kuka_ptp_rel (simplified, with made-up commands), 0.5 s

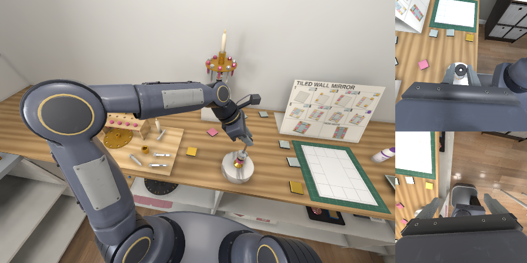R joints -3 -32 -27 88 -35 110 41, 117 -484 1192, 0 0 -100, -98 -21 0, 110. L joints -26 27 15 94 11 48 -58, 394 -129 1093, -1 -64 -77, -100 0 0, 28. Torso joints 494. Base. Head 8 49. Camera 48 10 1505, 65 9 -75, 14 -99 0

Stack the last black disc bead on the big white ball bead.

L: PTP_REL {A1 1.02, A2 1.24, A3 0.28, A4 2.24, A5 0.31, A6 -3.13, A7 -1.66}
L: GRIP(22.5)
